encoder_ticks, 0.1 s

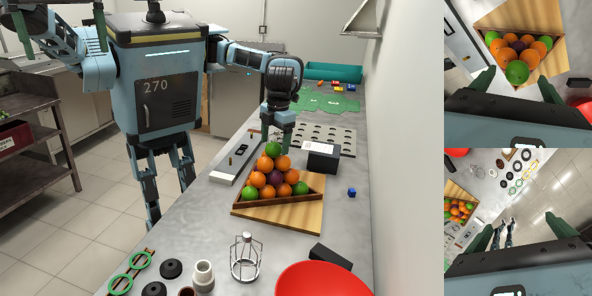R joints -39 147 74 47 109 -113 14, 529 -372 517, 9 0 -100, 0 -100 0, 110. L joints 94 24 -78 76 82 -98 138, 547 143 184, 0 0 -100, 100 -5 0, 88. Torso joints 504. Base. Camera 1134 -448 608, -73 49 -47, 56 83 0
1607,3717,2890,2584,3289,764,2202,110,3118,2320,1163,2910,2976,937,3614,88,504,0,0,2048

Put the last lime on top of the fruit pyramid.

1608,3716,2891,2586,3289,764,2203,110,3150,2327,1177,2944,3005,895,3645,110,504,0,0,2048
